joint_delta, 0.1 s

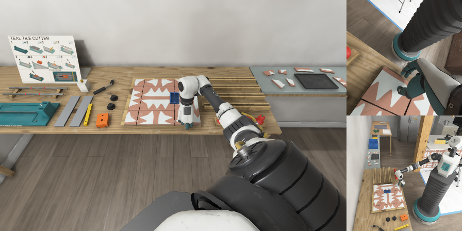R joints 20 42 65 -136 103 25, 401 -450 40, 29 -25 -92, -70 60 -39, 32, tips 15 23 125, 24 71 126, 6 70 125, -10 40 66, -21 39 59. Torso joints 440. Base. Head -40 50. Camera 52 -55 706, 49 -41 -77, -64 -77 0

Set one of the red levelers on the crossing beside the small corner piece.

R467527583532507549501t500500500i500500500m500500500r500500499l500500499 B500500500
